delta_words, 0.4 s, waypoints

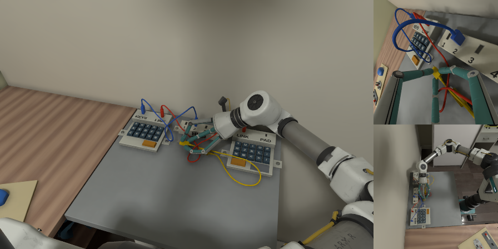R -13 644 632, -73 66 20, 63 75 -18, 16, tips 0 -13 200, 14 7 198, -13 7 198. Base. Camera 673, -1 67 75, 100 2 0

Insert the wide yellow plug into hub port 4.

R up 2 tipaway 0 close 15t500500500i489495496m510496496
